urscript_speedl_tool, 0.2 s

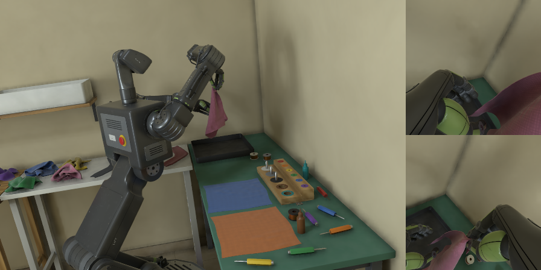R 31 276 1758, -4 99 13, 87 -3 49, 0, tips 16 47 123, 22 54 127, 3 45 125, -13 47 122, -28 49 109. L 12 415 1825, 82 57 -10, -13 0 -99, 39, tips 15 -20 124, 21 -74 126, 4 -74 125, -13 -75 121, -27 -77 110. Base. Camera 663, -4 29 96, 99 12 0

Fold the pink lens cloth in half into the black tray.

speedl(in_tool([0.000, 0.000, 0.000, 0.00, 0.00, 0.00]), a=5) # right
rq_move(254) # right
set_thumb([0.000, 0.000, 0.000]) # right
set_index([0.000, 0.000, 0.000]) # right
set_middle([0.000, 0.000, 0.000]) # right
set_ring([0.000, 0.000, 0.000]) # right
set_little([0.000, 0.000, 0.000]) # right
speedl(in_tool([0.005, 0.005, 0.038, 0.00, 0.00, 0.00]), a=5) # left
rq_move(151) # left
set_thumb([0.000, 0.000, 0.000]) # left
set_index([0.000, 0.000, 0.000]) # left
set_middle([0.000, 0.000, 0.000]) # left
set_ring([0.000, 0.000, 0.000]) # left
set_little([0.000, 0.000, 0.000]) # left
set_base([0.000, 0.000, 0.00])
